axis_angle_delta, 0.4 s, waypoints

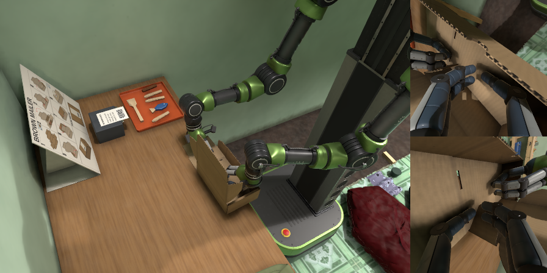R 530 -92 30, -4 82 -57, -2 57 82, 9, tips 0 -14 146, 12 13 147, -12 12 146. L 495 10 25, 26 -53 -80, -36 72 -60, 9, tips 0 13 145, 12 -13 147, -12 -14 147. Base. Camera 915 514 1019, -33 -56 -76, -88 46 5

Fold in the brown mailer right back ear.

right position: -2.9 -9.2 0.3; rotation: 0.68 0.73 -0.06 0.1; gripper: 1.0; thumb: 0.0 0.0 0.0; index: 0.0 -0.1 0.0; middle: 0.0 0.2 0.1
left position: -0.1 0.1 -1.0; rotation: 0.60 0.78 0.17 0.6; gripper: 4.0; thumb: 0.0 3.1 0.5; index: 0.0 0.0 0.0; middle: 0.0 0.0 0.0
base: 0.0 0.0 0.0
